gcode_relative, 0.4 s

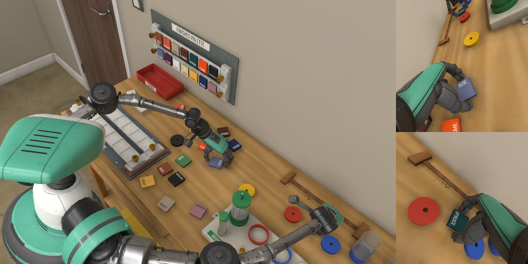R 670 -531 17, 0 0 -100, 100 8 0, 59, tips 15 10 124, 24 83 125, 7 84 125, -10 40 66, -22 39 59. L 608 -102 16, -1 0 -100, -46 89 0, 63, tips 15 -8 124, 23 -86 125, 7 -86 125, -10 -40 66, -21 -39 60. Base. Camera 21 -641 1042, 46 51 -73, 74 -68 -1

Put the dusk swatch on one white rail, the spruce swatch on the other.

T1 G91 G1 X0.1 Y0.3 Z-0.9 A0.0 B0.0 C0.0 S50.9
T1 M100 (thumb) -0.1 5.5 0.0
T1 M100 (index) 0.1 -5.5 0.0
T1 M100 (middle) 0.0 -5.2 0.0
T2 G91 G1 X-0.3 Y0.6 Z-0.7 A0.0 B0.0 C0.0 S54.9
T2 M100 (thumb) -0.1 -6.3 0.0
T2 M100 (index) 0.0 6.2 0.0
T2 M100 (middle) 0.0 5.7 0.0
